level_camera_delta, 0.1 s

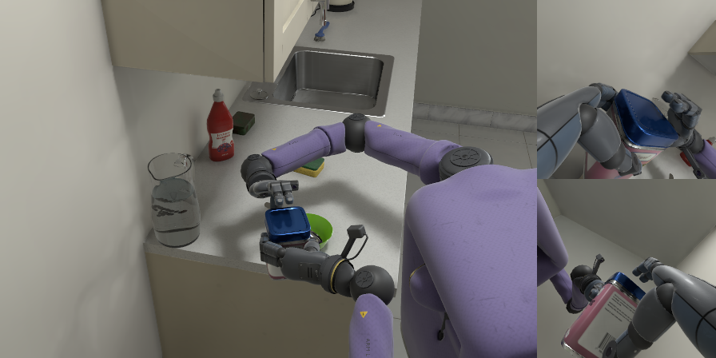R 26 697 831, 16 42 -89, 8 -91 -42, 83, tips 17 -31 90, 26 113 92, 7 113 92. L 38 694 777, -19 26 95, 98 -2 20, 67, tips 6 0 105, 26 -83 107, 7 -83 107. Camera 929, 0 58 81, 100 0 0

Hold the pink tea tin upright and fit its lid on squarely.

R501498497494500499500t500500500i500499501m500500500 L501495500500500500485t505466498i501525497m501514500
